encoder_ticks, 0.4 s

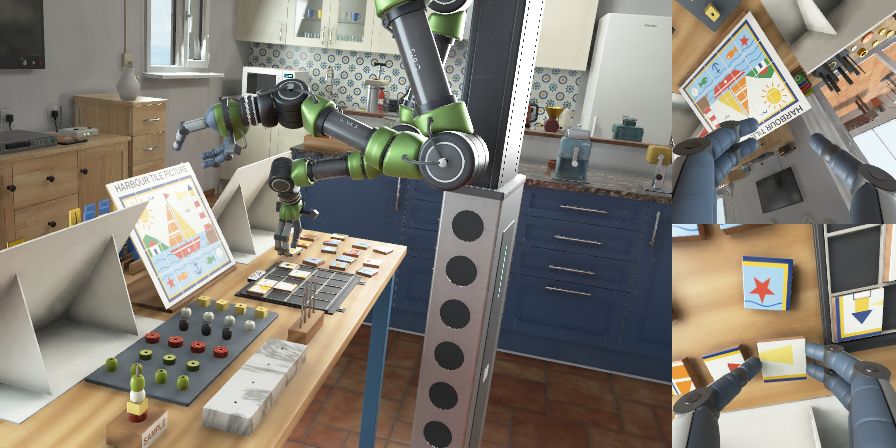R joints -11 3 72 -40 -83 -75, 459 -221 34, 0 1 -100, -6 100 1, 45, tips 0 -32 145, 12 30 146, -12 30 146. L joints -3 -35 141 -51 -45 -89, 433 263 366, 75 -3 -66, 39 82 42, 53, tips 0 36 145, 12 -35 147, -12 -34 146. Torso joints 813. Base. Camera -377 1320 588, 40 -88 -26, -90 -43 9
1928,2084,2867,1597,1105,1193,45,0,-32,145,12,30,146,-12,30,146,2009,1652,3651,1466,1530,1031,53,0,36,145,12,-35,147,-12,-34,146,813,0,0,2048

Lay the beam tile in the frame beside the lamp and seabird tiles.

1725,2066,2928,1572,951,1284,30,0,-28,144,12,27,146,-12,28,146,2010,1652,3650,1467,1531,1031,54,0,36,145,12,-36,146,-12,-34,146,813,0,0,2048
